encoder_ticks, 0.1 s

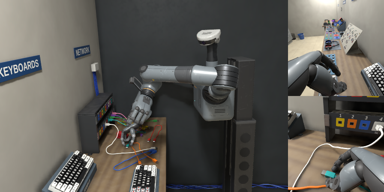R joints 85 54 -102 105 -144 34 -55, 551 -10 12, 3 54 -84, 99 -14 -5, 10, tips 26 28 124, 25 66 125, 6 44 75, -13 40 67. L joints 129 102 -117 121 -115 94 -37, 506 381 291, 54 6 -84, 10 -100 0, 9, tips 25 -28 124, 25 -64 125, 6 -43 75, -13 -40 67. Torso joints 605. Base. Camera 450 1425 674, -1 -97 -25, -100 2 -5
3014,2657,888,3238,414,2429,1427,10,26,28,124,25,66,125,6,44,75,-13,40,67,3519,3212,721,3426,741,3119,1622,9,25,-28,124,25,-64,125,6,-43,75,-13,-40,67,605,0,0,2048

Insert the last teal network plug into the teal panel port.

3014,2656,886,3235,416,2429,1425,6,25,35,125,25,67,125,6,44,75,-13,41,67,3518,3211,721,3425,741,3119,1623,9,25,-29,125,25,-65,124,6,-43,75,-13,-40,67,605,0,0,2048
